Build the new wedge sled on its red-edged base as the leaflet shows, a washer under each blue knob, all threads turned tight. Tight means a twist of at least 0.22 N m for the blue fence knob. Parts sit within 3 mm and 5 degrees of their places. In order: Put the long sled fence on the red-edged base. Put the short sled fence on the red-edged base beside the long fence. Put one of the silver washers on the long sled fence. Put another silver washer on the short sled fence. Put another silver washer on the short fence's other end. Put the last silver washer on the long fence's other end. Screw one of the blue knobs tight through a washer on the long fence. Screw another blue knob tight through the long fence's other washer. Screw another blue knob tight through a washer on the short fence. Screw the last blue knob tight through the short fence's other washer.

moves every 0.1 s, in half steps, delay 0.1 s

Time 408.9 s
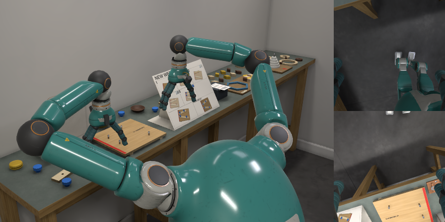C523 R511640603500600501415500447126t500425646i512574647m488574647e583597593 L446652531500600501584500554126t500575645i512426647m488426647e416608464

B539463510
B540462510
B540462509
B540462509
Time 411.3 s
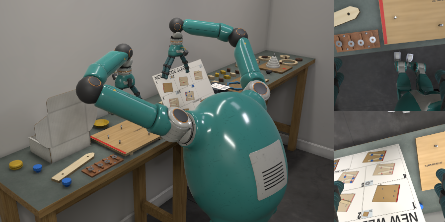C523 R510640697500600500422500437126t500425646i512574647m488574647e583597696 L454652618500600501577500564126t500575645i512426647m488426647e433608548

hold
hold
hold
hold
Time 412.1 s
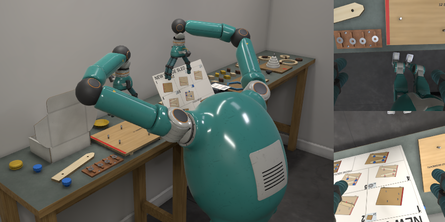C523 R514642698500600501422500437114t500433646i512565647m488565647e585597697 L452654617500600500569500573115t500567646i512435647m488435647e433609546

R598540516t500507499i500489499m500489499e599524514 L454534481500448500500t500493500i500511500m500511500
R610546518t500506500i500489500m500489500e610530508 L454536481499448502500t500495500i500511500m500511500
R615548518t500506500i500488500m500488500e612538502 L453536483499450502500t500495500i500511500m500511500
R617548519t500506500i500487500m500487500e615546494 L453534483499450502500t500494500i500511500m500511500
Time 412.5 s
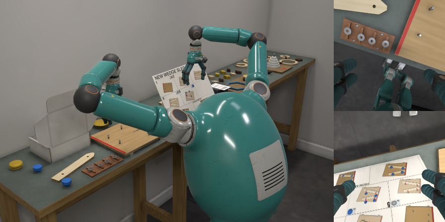C523 R536652701499600500423500437092t500442646i512552647m488552647e606603700 L441661613500600500537500593093t500558646i512448647m488448647e432613541

R618548519t500508500i500488500m500488500e612550485 L451534482500448500500t500492500i500511500m500511500
R617550519t500508500i500488500m500488500 L453536483500448500500t500492500i500511500m500511500
R617548519t500509500i500490500m500490500 L453536483499448502500t500491500i500512500m500512500
R615548518t500509500i500495500m500495500 L453534483499448502500t500491500i500505500m500505500
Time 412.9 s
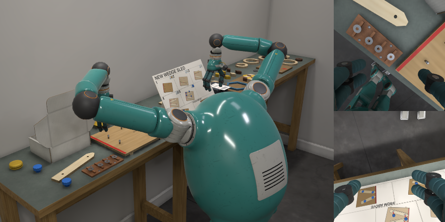C523 R561662705499600500423499437069t500451646i512538647m488538647e631614697 L431669610500600500498500600071t500549646i512461647m488461647e432617536

R603544516t500509500i500496500m500496500 L453534483500450500500t500491500i500505500m500505500
R587536512t500510500 L452534481500450500500t500491500
R562526510t500502500i500496500m500496500 L451536482499448502500t500499499
R538516507t500510498i500490498m500490498 L453536483499448502500t500491498i500509498m500509498
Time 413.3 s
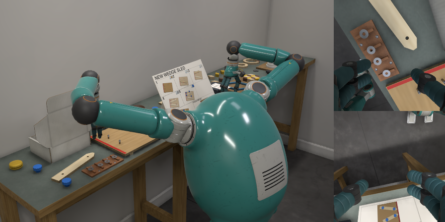C523 R582671707499600500423499437053t500462646i512533647m488533647e651626687 L420677606500600500460500592055t500539646i512467647m488467647e432620532

R516506504t500502500i500499500m500499500 L453536483499450502500t500498499i500502499m500502499
R504502501t500510498i500496499m500496499 L451534482499450502500t500489499i500506499m500506499
R500500500t500500501i500505501m500505501 L451534482500448500500t500499501i500496501m500496501
L454534481500450500500e501502498
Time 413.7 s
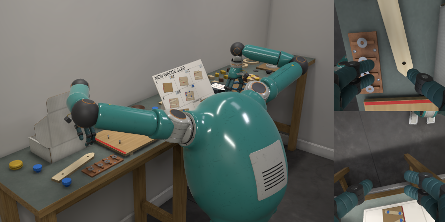C523 R586673708500600500423500437042t500469644i512528646m488528646e654628684 L410684602500600500429500570043t500532645i512472646m488472646e432622531

L462528486501460503500
L475518493501472503500
Rt500499500 L487510495500484500500
hold
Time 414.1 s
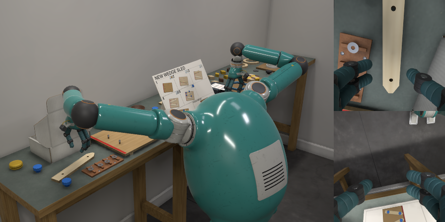C523 R586673708500600500423500437048t500467646i512532647m488532647e654629684 L403690600500600500412500548048t500533646i512468647m488468647e431623531

hold
hold
L499512497
L496526494
L491544488
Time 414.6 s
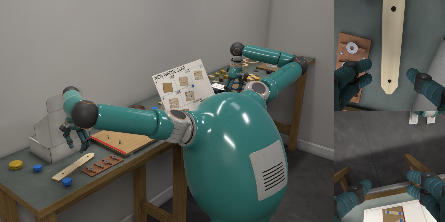C523 R586673708500600500423500437049t500466646i512532647m488532647e654628684 L403690599500600500412500547049t500533646i512468647m488468647e431623531

L490556488
L491554490500498500500
L494544494
L497536497
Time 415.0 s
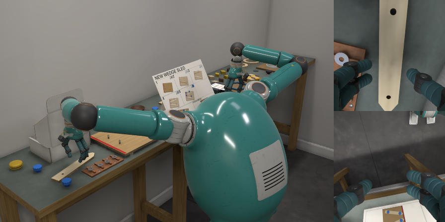C523 R586673708500600500423500437049t500466646i512532647m488532647e654629684 L401701597500600500412500547049t500533646i512468647m488468647e431625531

L500532500
L502524501
L500516500
L500508500
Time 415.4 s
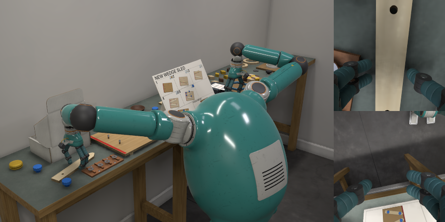C523 R586673708500600500423500437049t500466646i512532647m488532647e654629684 L400708597500600500412500547049t500533646i512468647m488468647e430627533

hold
Lt500495500i500504500m500504500
Li500505500m500505500
Lt500495500i500505500m500505500
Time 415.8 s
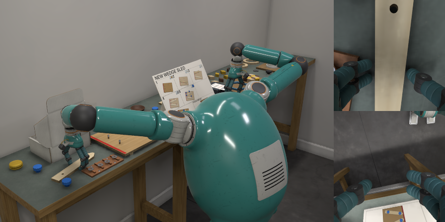C523 R586673708500600500423500437049t500466646i512532647m488532647e654628684 L400709597500600500412500547048t500533646i512468647m488468647e430627533

Lt500494500i500505500m500505500
Lt500494500i500505500m500505500
Lt500496499i500503499m500503499
Lt500488496i500509497m500509497
Lt500480492i500515495m500515495
Lt500477492i500517495m500517495
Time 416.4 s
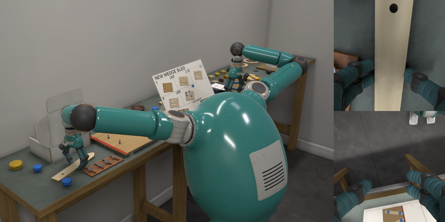C523 R586673708500600500423500437049t500466646i512532647m488532647e654629684 L400709597500600500412500547037t500528646i512473646m488473646e430627533

Li500517495m500517495
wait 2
L500490500
L500476500
L500462500
